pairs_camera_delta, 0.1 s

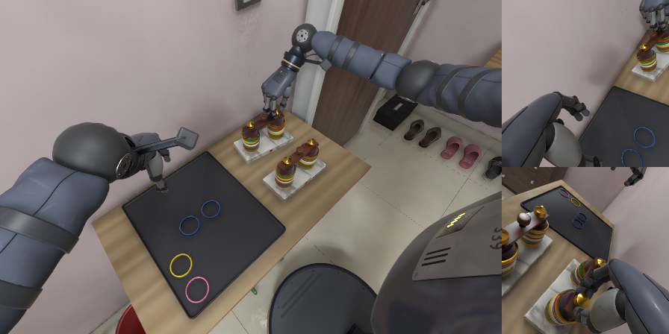R 88 -186 754, 4 57 82, -77 54 -34, 17, tips 15 30 124, 24 62 126, 6 62 126, -10 40 62, -21 39 55. L -185 12 479, 3 57 82, 26 79 -56, 64, tips 15 -7 124, 24 -86 126, 6 -86 126, -10 -40 66, -21 -38 59. Base. Camera 645, -3 -57 -82

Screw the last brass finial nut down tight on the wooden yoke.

R: position x=+0 y=+0 z=+0 rotation rx=+0.8 ry=+13.9 rz=+19.8 grip=-15 thumb thumb_x=+1 thumb_y=+12 thumb_z=-3 index index_x=-1 index_y=-5 index_z=-2 middle middle_x=+0 middle_y=-5 middle_z=-2 ring ring_x=+0 ring_y=+0 ring_z=-2 little little_x=+0 little_y=+0 little_z=-1 | L: position x=+0 y=+0 z=+0 grip=-1 thumb thumb_x=+0 thumb_y=+0 thumb_z=+0 index index_x=+0 index_y=+0 index_z=+0 middle middle_x=+0 middle_y=+0 middle_z=+0 ring ring_x=+0 ring_y=+0 ring_z=+0 little little_x=+1 little_y=+0 little_z=-1 | base forward=+0 left=+0 turn_left=+0.0
